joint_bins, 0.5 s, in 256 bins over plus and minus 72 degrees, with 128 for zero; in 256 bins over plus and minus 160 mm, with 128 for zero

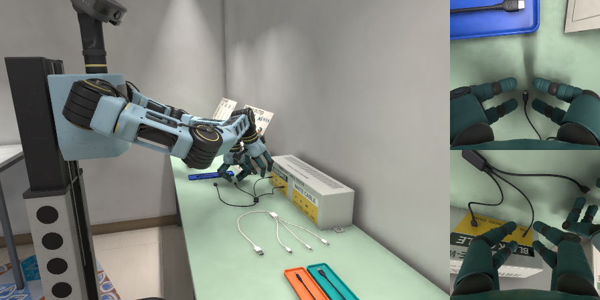R joints 63 6 -68 71 -135 79 125, 584 40 79, 36 15 -92, -39 92 0, 25, tips 19 -20 131, 19 20 131, -19 20 131, -19 -20 131. L joints 56 32 -69 86 -118 89 45, 501 143 3, 0 0 -100, 100 -8 0, 19, tips 19 18 109, 19 -18 109, -19 -18 110, -19 18 109. Torso joints 663. Base. Camera 235 -965 430, 20 95 -25, 98 -21 -3

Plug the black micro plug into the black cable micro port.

128 128 128 128 128 128 128 57 128 128 128 128 128 128 128 128 128 128 128 128 130 128 129 129 130 130 126 44 128 128 128 128 128 128 128 128 128 128 128 128 128 128 128 128
